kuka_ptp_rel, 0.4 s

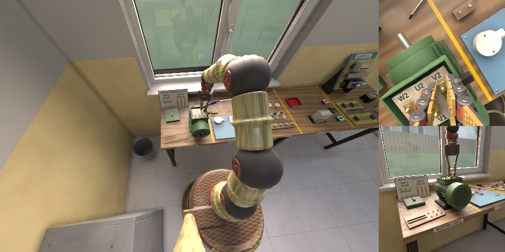R joints -1 19 30 84 0 48 -149, 633 12 205, -1 0 -100, -50 -86 0, 14. Torso joints 254. Camera 47 184 950, 51 -6 -86, -11 -99 0

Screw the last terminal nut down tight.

PTP_REL {A1 -0.12, A2 0.17, A3 -0.09, A4 -0.11, A5 -0.19, A6 0.35, A7 -2.24}
GRIP(0.3)
